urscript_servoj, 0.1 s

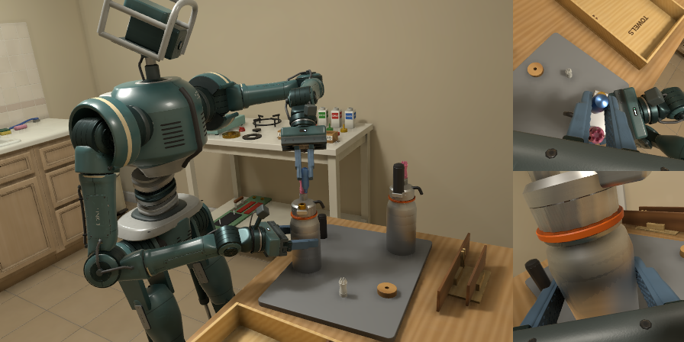R joints 2 16 -36 107 -138 20 -28, 450 34 104, 66 74 -16, 75 -66 0, 74. L joints 93 42 -88 114 -93 53 10, 460 23 277, 27 -58 -77, -90 -44 1, 16. Torso joints 478. Base. Camera 909 -864 631, -52 79 -32, 85 53 -9
servoj([0.0379, 0.2829, -0.6308, 1.8603, -2.4009, 0.3501, -0.4912]) # right
rq_move(83) # right
servoj([1.6148, 0.7352, -1.5423, 1.9921, -1.6167, 0.9275, 0.1750]) # left
rq_move(217) # left
set_torso([0.478])
set_base([0.000, 0.000, 0.0000])

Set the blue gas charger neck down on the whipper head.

servoj([0.0348, 0.2770, -0.6226, 1.8687, -2.4065, 0.3653, -0.4879]) # right
rq_move(103) # right
servoj([1.6222, 0.7508, -1.5562, 2.0341, -1.6257, 0.9168, 0.2008]) # left
rq_move(254) # left
set_torso([0.475])
